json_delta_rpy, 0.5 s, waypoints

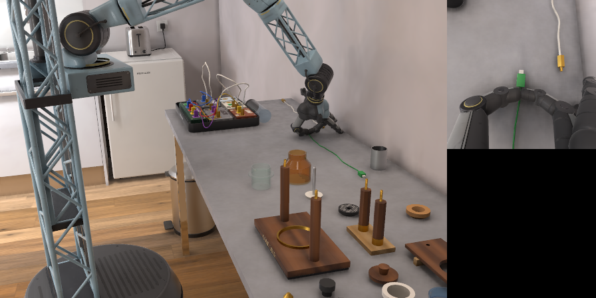R 829 -163 9, 19 47 -86, 97 -22 10, 0, tips 0 -12 159, 30 119 162, 0 6 162, -30 119 162. Base. Camera -250 -1659 599, 41 85 -33, 90 -44 -3

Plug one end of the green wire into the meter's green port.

{"arm": {"position": {"x": 0.1, "y": 0.0, "z": 37.3}, "thumb": {"thumb_x": 0.0, "thumb_y": 4.0, "thumb_z": -2.9}, "index": {"index_x": 0.0, "index_y": -14.1, "index_z": 10.4}, "middle": {"middle_x": 0.0, "middle_y": -8.0, "middle_z": -4.9}, "ring": {"ring_x": 0.0, "ring_y": -10.5, "ring_z": 7.8}}, "base": {"forward": 0.1, "left": 0.0, "turn_left": 0.0}}
